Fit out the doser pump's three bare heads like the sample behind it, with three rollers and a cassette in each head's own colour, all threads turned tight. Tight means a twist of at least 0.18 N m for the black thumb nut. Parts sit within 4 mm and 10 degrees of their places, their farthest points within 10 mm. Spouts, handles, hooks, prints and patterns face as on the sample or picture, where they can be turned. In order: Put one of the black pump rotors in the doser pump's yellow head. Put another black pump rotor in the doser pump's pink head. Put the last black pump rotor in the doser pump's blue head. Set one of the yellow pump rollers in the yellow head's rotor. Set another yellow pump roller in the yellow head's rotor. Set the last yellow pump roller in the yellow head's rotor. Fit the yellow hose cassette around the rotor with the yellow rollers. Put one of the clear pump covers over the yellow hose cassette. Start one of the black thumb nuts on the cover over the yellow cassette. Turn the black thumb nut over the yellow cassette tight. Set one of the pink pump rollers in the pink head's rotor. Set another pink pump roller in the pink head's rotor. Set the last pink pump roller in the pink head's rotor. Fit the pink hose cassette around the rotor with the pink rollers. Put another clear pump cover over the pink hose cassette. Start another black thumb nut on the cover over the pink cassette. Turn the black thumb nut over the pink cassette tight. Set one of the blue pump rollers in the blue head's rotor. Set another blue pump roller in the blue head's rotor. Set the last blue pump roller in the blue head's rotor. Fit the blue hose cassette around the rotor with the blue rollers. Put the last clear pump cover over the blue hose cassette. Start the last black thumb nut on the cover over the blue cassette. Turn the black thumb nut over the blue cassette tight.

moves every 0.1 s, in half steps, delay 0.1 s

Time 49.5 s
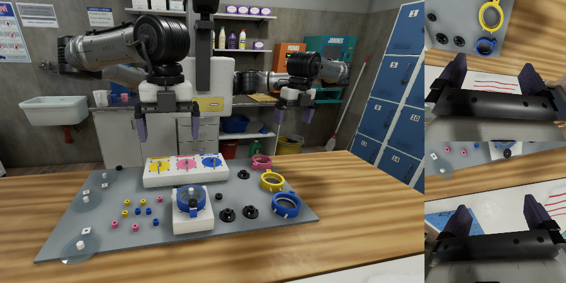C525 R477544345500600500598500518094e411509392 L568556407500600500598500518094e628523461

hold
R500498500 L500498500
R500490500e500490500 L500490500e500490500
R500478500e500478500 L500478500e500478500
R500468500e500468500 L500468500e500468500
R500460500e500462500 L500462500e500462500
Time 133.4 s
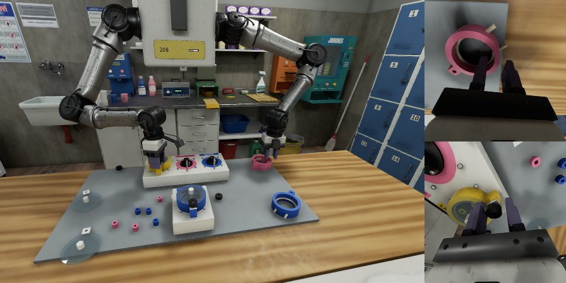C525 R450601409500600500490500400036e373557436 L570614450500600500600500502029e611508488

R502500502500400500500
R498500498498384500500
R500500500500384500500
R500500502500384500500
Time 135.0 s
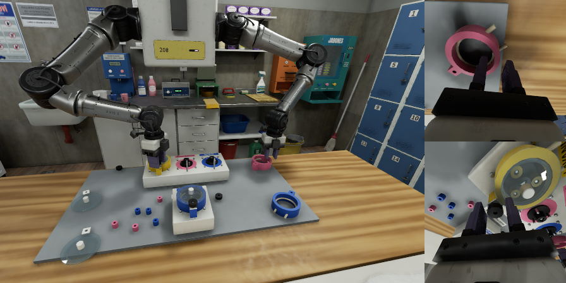C525 R450601410500600500507500600036e372528403 L570614450500600500600500502029e611508488

R500500502500384500500e521458465
R500500502500384500500
R500498500498384500500
R500500500498384500500
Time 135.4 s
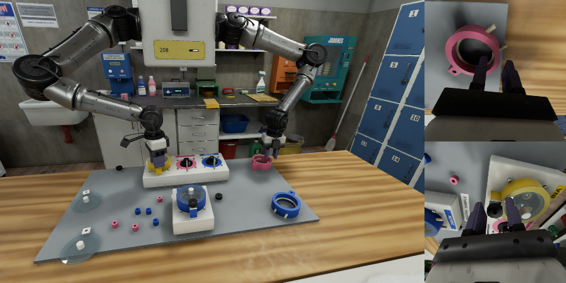C525 R450601410500600500424500565036e377520396 L570614450500600500600500502029e611508488

R500500500500382500500
R500498500500384502500
R500498500500384500500e540450469
R502500502500384500500e530466479
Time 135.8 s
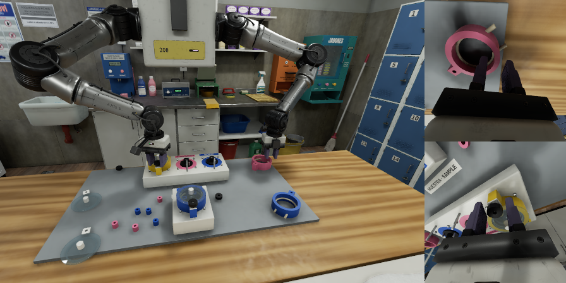C525 R450601410500600500400500497036e383511390 L570614450500600500600500502029e611508488

R500500498500384500500e516480489
R500500502500384500500e502500500
R500500500500404500500e493508505
R500500502500448500500
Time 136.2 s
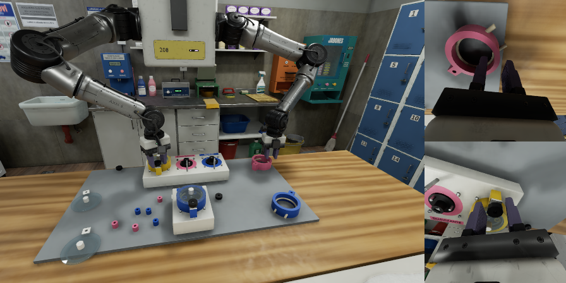C525 R450601410500600500434500425036e385509390 L570614450500600500600500502029e611508488

hold
hold
R500500498500500500500
hold
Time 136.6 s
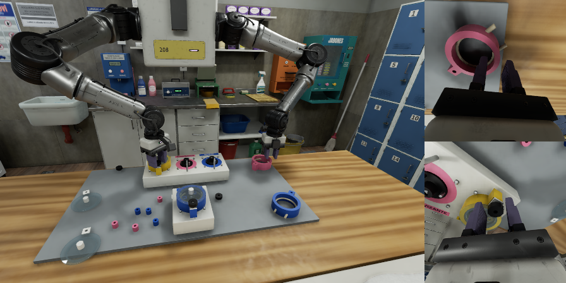C525 R450601410500600500445500417036e384509390 L570614450500600500600500502029e611508488

hold
R500500500500500500464
hold
hold
hold
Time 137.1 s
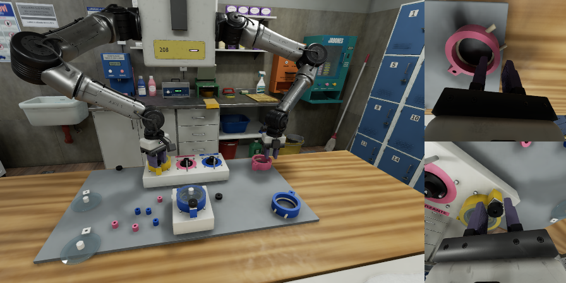C525 R450601410500600500445500416026e384509390 L570614450500600500600500502029e611508488

hold
hold
R500500502500522500500
R500500502500566500500
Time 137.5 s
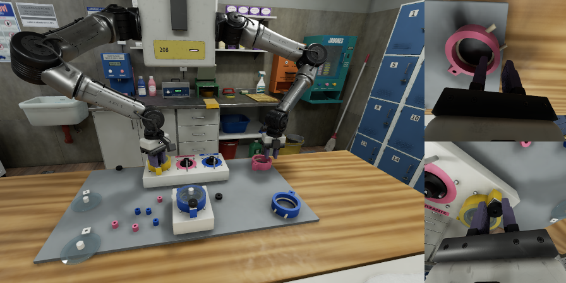C525 R450601410500600500441500419025e384510390 L570614450500600500600500502029e611508488

R500500500500600500500
R500500500500614500500
R500500500500616500500
R500500500500618500500
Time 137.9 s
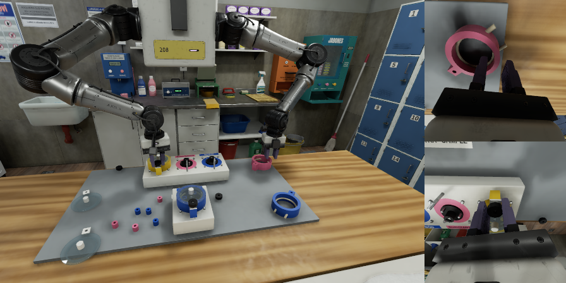C525 R450601410500600500402500482025e378519396 L570614450500600500600500502029e611508488

R500500500500618500500
R500500500500616500500
R498500500500616500500
R498500500500616500500
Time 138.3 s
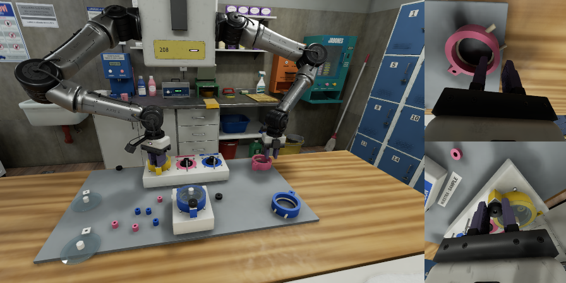C525 R450601410500600500421500561025e373528403 L570614450500600500600500502029e611508488

R498500500500616500500
R498500502500616500500e488534532
R498500502500616500500
R498500502500616498500
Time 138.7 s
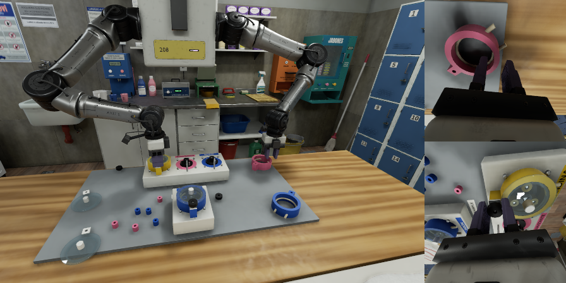C525 R450601410500600500503500600025e370535410 L570614450500600500600500502029e611508488

R498500502500618498500
R498500502500618498500
R498500502500616498500e495534538
R498500502500616498500
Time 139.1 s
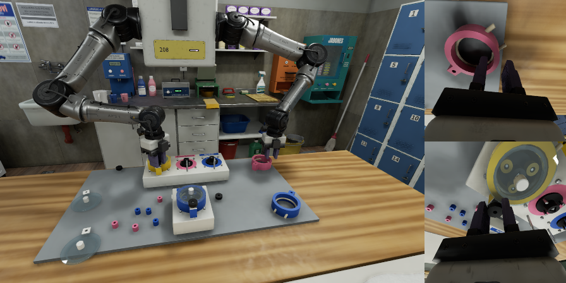C525 R450601410500600500576500565025e369543418 L570614450500600500600500502029e611508488

R498500502500616498500
R497500504500616498500
R497500504500616498500
R497500504500616498500e507536548
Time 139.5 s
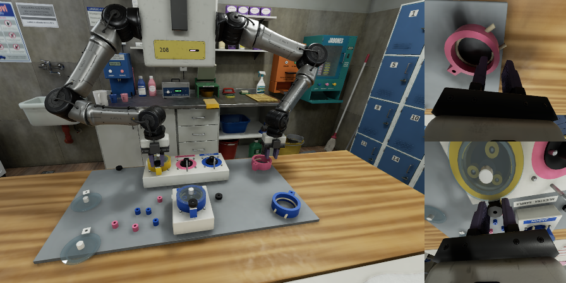C525 R450601410500600500599500486025e370552428 L570614450500600500600500502029e611508488

R499500504500616498500
R500500502500616498500
R500500502500616498500e518536556
R500500502500616498500
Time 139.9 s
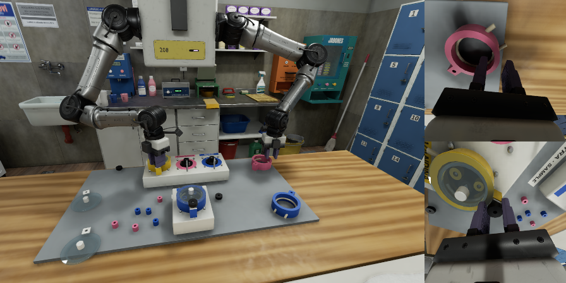C525 R450601410500600500565500424025e373559438 L570614450500600500600500502029e611508488

R500500502500616498500
R500500502500616498500e533536565
R500500502500594498500
R500500502498552500500
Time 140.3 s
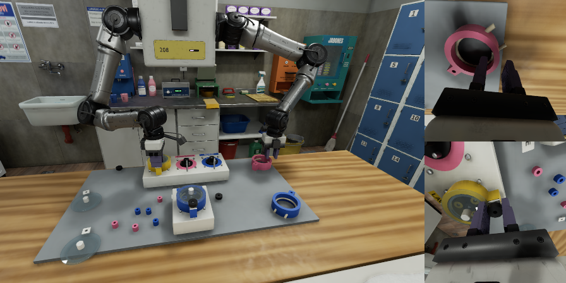C525 R450601410500600500492500400025e380566451 L570614450500600500600500502029e611508488

hold
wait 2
R500500502498498500511
hold
hold
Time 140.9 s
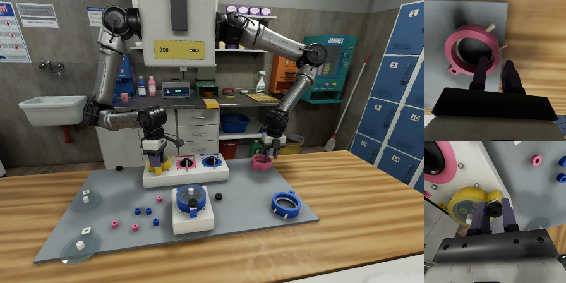C525 R450601410500600500484500401025e381567452 L570614450500600500600500502029e611508488

hold
hold
hold
R502500498500478500500
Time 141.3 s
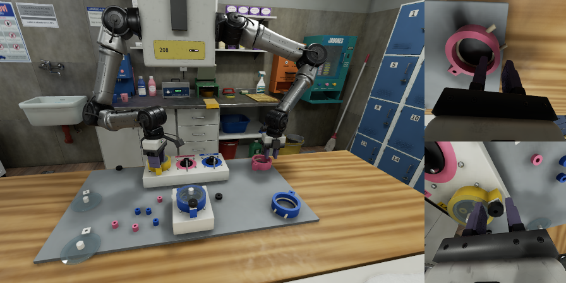C525 R450601410500600500485500401036e380567452 L570614450500600500600500502029e611508488

R500500498500434500500
R500498498500400500500e464468441
R500498498500386500500
R500500500500384500500
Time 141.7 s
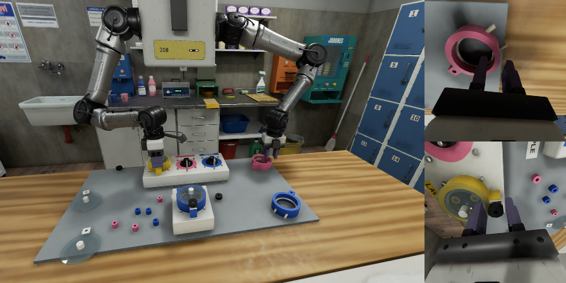C525 R450601410500600499544500410036e375561442 L570614450500600500600500502029e611508488

R500500502502384500500e474460440
R500500500502384500500
R500500498500384500500
R500500500500384498500
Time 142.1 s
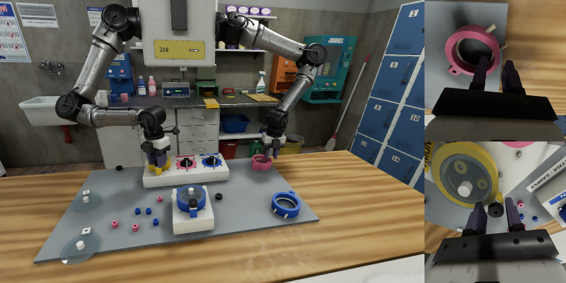C525 R450601410500600499598500483036e371553431 L570614450500600500600500502029e611508488

R500498502500384500500e489460447
R500498500500384500500
R500500498500384500500
R502500500500382500500
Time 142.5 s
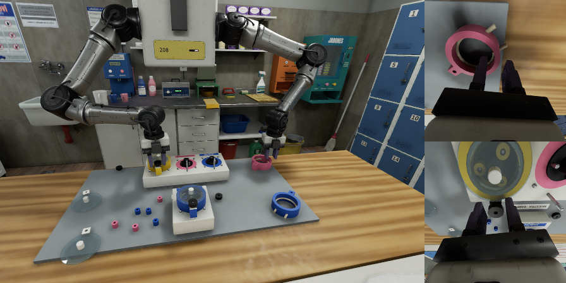C525 R450601410500600500579500561036e369545421 L570614450500600500600500502029e611508488

R500500500500384500500
R500500500500384500500e504458456
R500500500500384500500
R500498498500384500500
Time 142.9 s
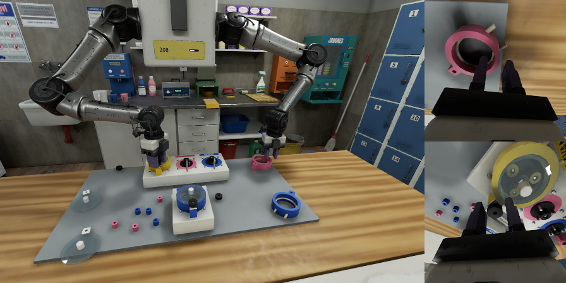C525 R450601410500600500518500598036e370537412 L570614450500600500600500502029e611508488

R500500500500384500500
R500500500500384502500
R502500500500384502500
R502498500500384500500
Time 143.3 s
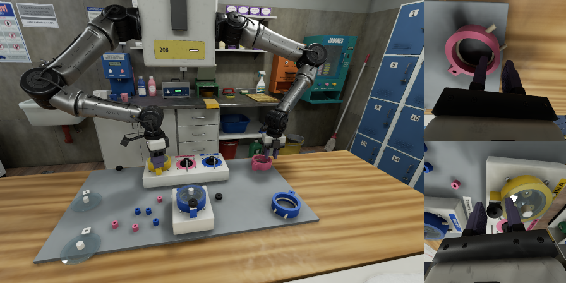C525 R450601410500600500439500579036e372530405 L570614450500600500600500502029e611508488

R500500500500384500500e517456462
R500500500500384500500
R500498498500382500500
R500498500500382500500
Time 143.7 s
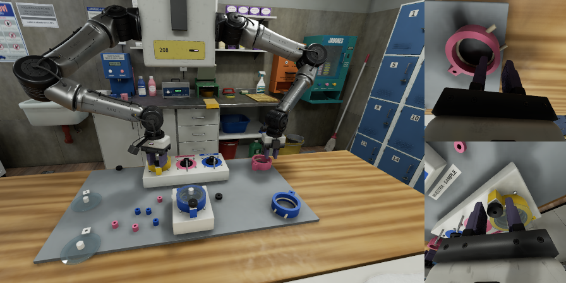C525 R450601410500600500400500508036e376521397 L570614450500600500600500502029e611508488

R500500500500384500500
R500500500500384500500
R500500500500384500500
R500500500500404500500
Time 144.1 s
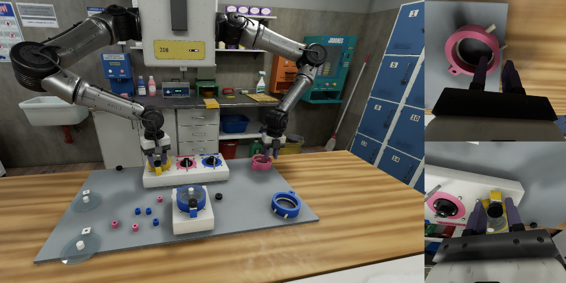C525 R450601410500600500427500431036e382513391 L570614450500600500600500502029e611508488

R500500500500448500500
hold
hold
R500500500500502500464
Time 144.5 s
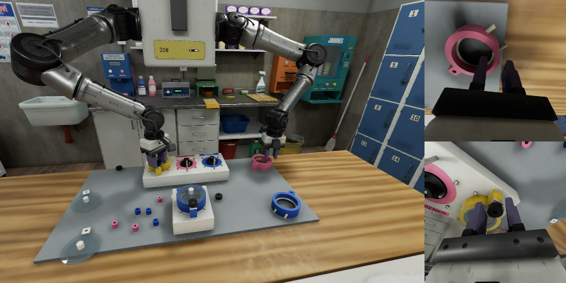C525 R450601410500600500445500416036e384510390 L570614450500600500600500502029e611508488

hold
hold
hold
hold
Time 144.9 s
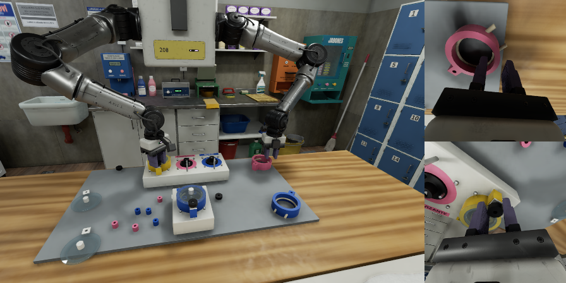C525 R450601410500600500445500417026e384510390 L570614450500600500600500502029e611508488

hold
R500500500500520500500
R500500500500564500500
R500500500500600500500
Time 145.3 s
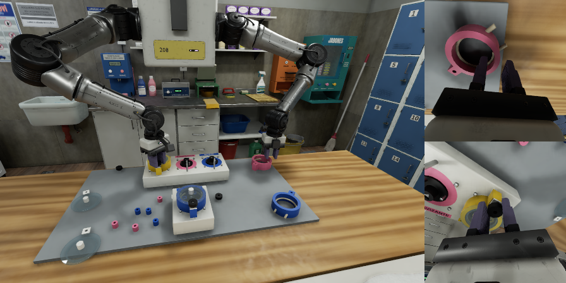C525 R450601410500600500430500429026e382513391 L570614450500600500600500502029e611508488

R500500500500614500500
R500500500500616500500e475540528
R500500500502618500500
R500500500502618500500
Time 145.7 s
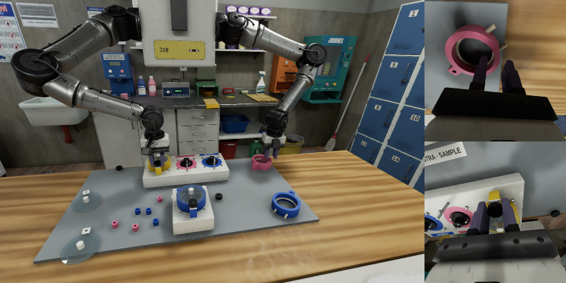C525 R450601410500600500400500504026e376521397 L570614450500600500600500502029e611508488

R500500500500616500500
R500500500500616498500
R500500500500616498500
R500500500500616498500e484534532
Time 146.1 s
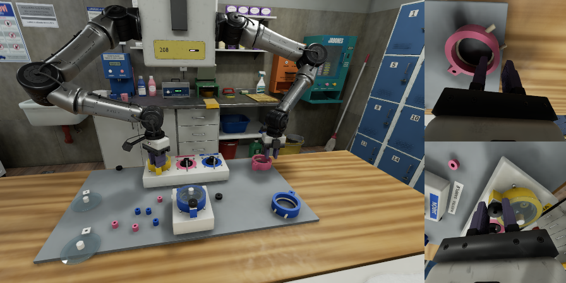C525 R450601410500600500436500577026e372530404 L570614450500600500600500502029e611508488

R498500500500616498500
R498500500500616498500
R498500500500616498500
R498500500500616498500
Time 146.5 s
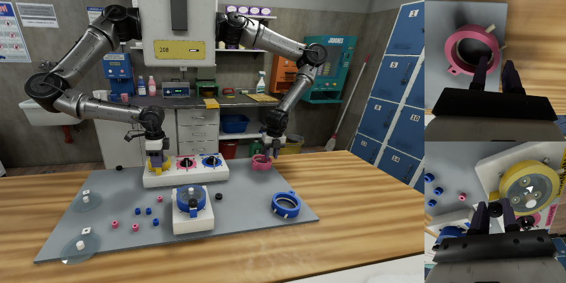C525 R450601410499600500524500597026e370538412 L570614450500600500600500502029e611508488

R498500500500616498500
R498500502500616498500e495534538
R498500502500616498500
R498500502500616498500
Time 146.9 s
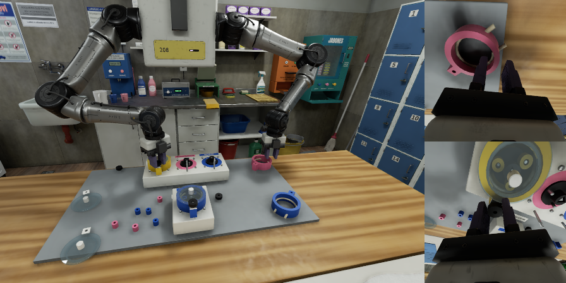C525 R450601410500600500588500548026e369545420 L570614450500600500600500502029e611508488

R500500502500616498500
R500500502500618498500
R500500502498616500500e507534548
R500500502498616500500
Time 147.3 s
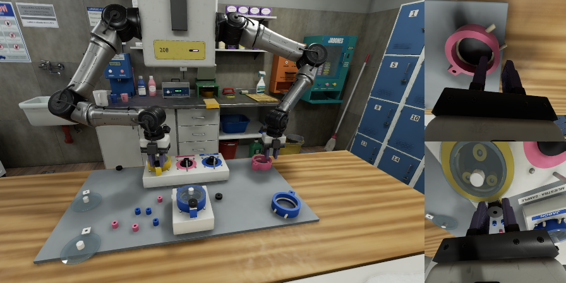C525 R450601410500600500597500477026e371553430 L570614450500600500600500502029e611508488

R500500502498616500500
R500500502498616500500
R500500502500616500500e522538557
R500500500500616500500
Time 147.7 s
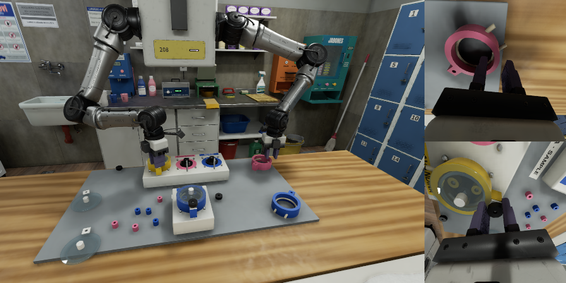C525 R450601410500600500548500412026e375561442 L570614450500600500600500502029e611508488

R500500500500616500500
R500500500500596500500e531528552
R500500500500552500500
hold
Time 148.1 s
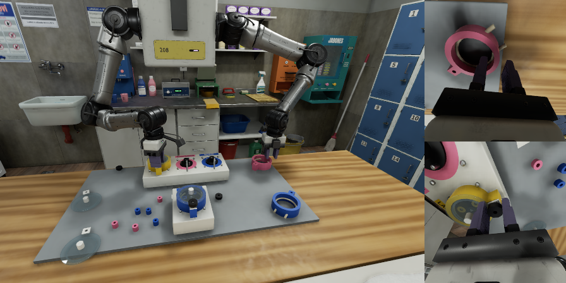C525 R450601410500600500486500401026e380566451 L570614450500600500600500502029e611508488

hold
hold
R500500500500500500511
hold
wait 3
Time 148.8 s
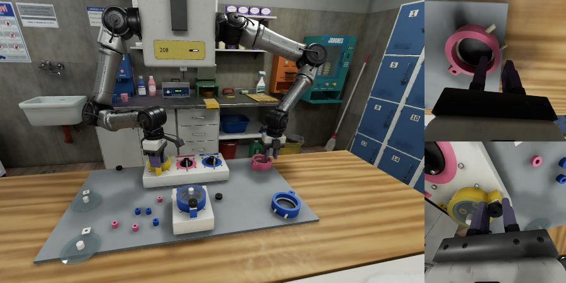C525 R450601410500600500485500401034e380567452 L570614450500600500600500502029e611508488

hold
R500500500500480500500
R500500500500438500500
R500500500498404500500e465468445
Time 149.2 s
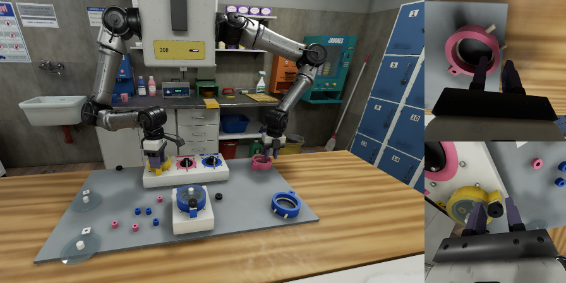C525 R450601410500600500504500400037e379565449 L570614450500600500600500502029e611508488

R498498498498390500500
R500498500500388500500
R502500500502388500500
R500500500500388500500e480462443
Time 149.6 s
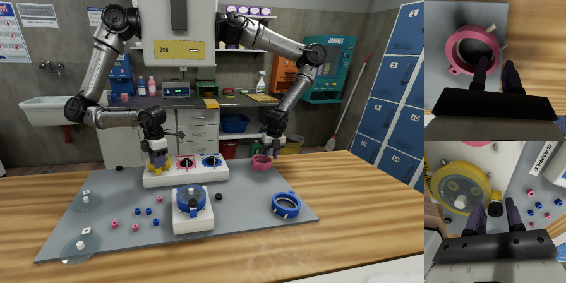C525 R450601410500600500581500441037e373558437 L570614450500600500600500502029e611508488

R498500498500388500500
R500498500500388500500
R502500500500388500500
R502500500500388500500e493462452
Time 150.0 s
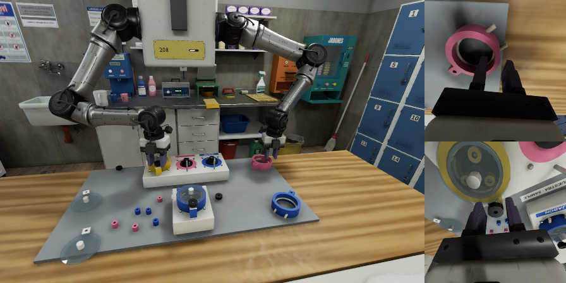C525 R450601410500600499600500507037e370550426 L570614450500600500600500502029e611508488

R498500500500390500500
R498498500500388500500
R500500500500388500500
R502500500500388500500
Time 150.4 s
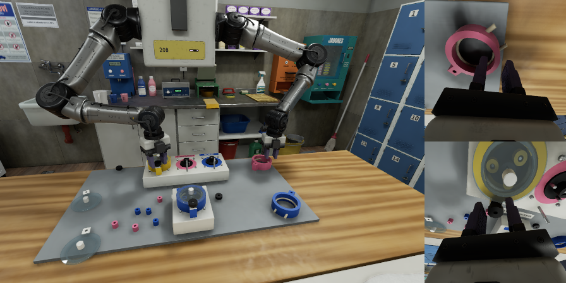C525 R450601410500600499564500577037e369543417 L570614450500600500600500502029e611508488

R500500500500388500500e506460456
R500500500500388502500
R500498498500388502500
R502498500500388500500
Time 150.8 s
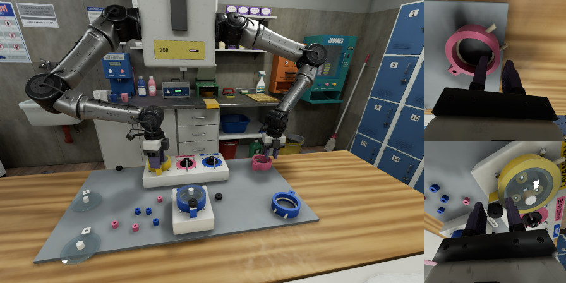C525 R450601410500600500479500598037e371535409 L570614450500600500600500502029e611508488

R500500500500388500500
R500500500500388500500
R500500500500390500500
R500500500500408500500e516464470
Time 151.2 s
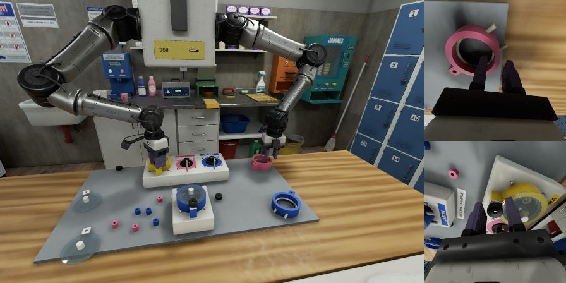C525 R450601410500600500416500554037e373528402 L570614450500600500600500502029e611508488

R500500500500450500500
hold
R500500502
R500500502500500500464
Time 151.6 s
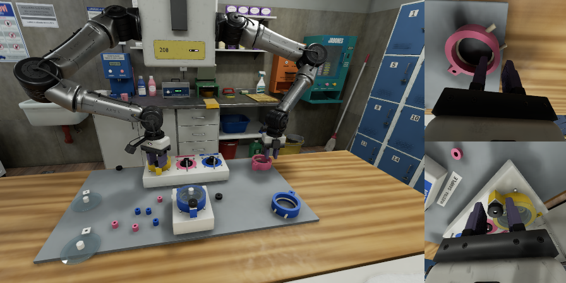C525 R450601410500600500410500543037e374525400 L570614450500600500600500502029e611508488

hold
hold
hold
hold
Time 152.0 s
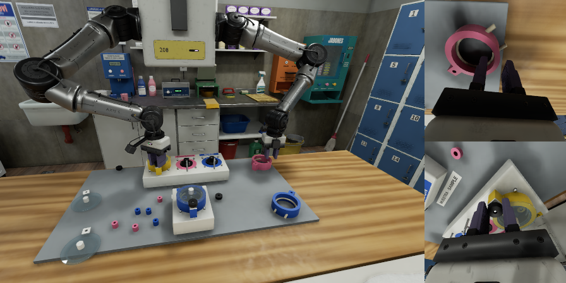C525 R450601410500600500409501542025e374525400 L570614450500600500600500502029e611508488

hold
R500500500500522500500
R500500500502562500500
R500500500502596500500
R500500500502610500500
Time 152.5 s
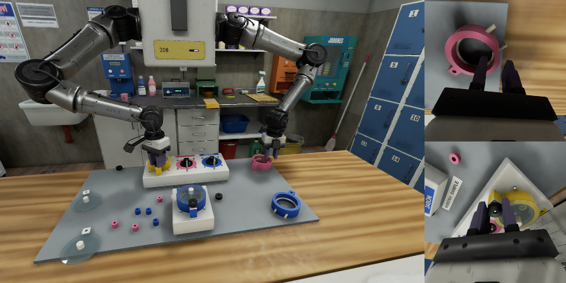C525 R450601410500600500425501566025e373529403 L570614450500600500600500502029e611508488

R498500500502612500500
R498500500502612500500
R498500500502612500500
R498500500502612498500e492532533
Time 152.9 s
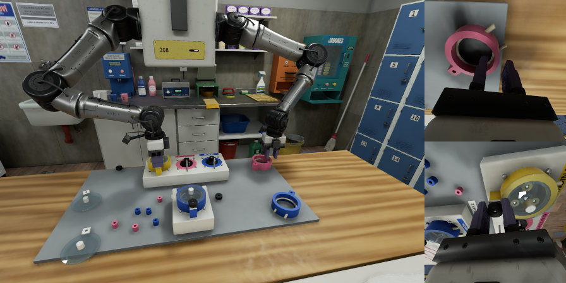C525 R450601410500600499505501600025e370537411 L570614450500600500600500502029e611508488

R498500500502614498500
R498500502502612498500
R500500502500612498500
R500500502500612498500
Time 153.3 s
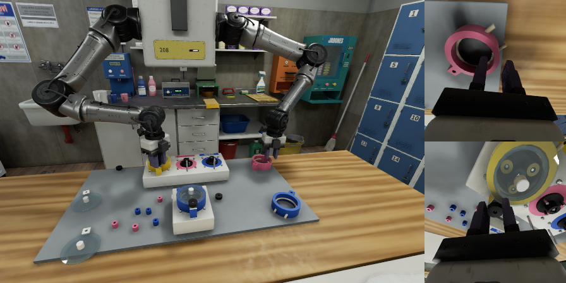C525 R450601410499600499576501565025e369544419 L570614450500600500600500502029e611508488

R500500502500612498500e499532540
R500500502500612498500
R500500502500612498500
R500500502500612498500
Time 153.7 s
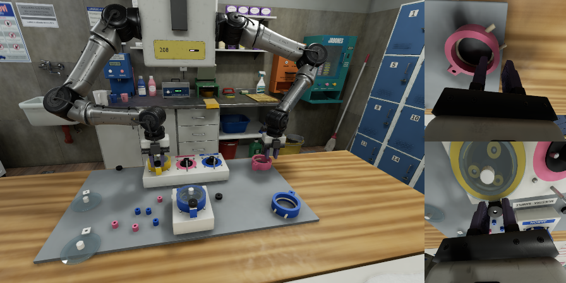C525 R450601410499600500600501501025e370552428 L570614450500600500600500502029e611508488

R500500502500612498500e509534550
R500500502498612498500
R500500502498610498500
R500500502498610498500e520536557
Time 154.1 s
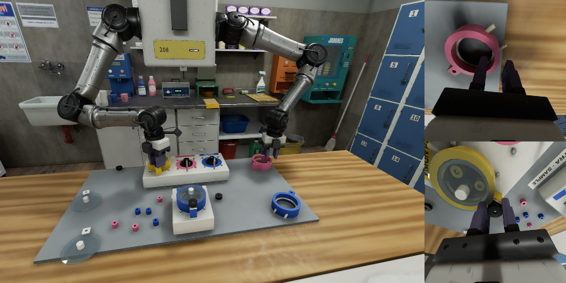C525 R450601410499600500570501428025e374559439 L570614450500600500600500502029e611508488

R500500500498612498500
R500500500498612498500
R500500500498592500500e529526552
R500500500498550500500
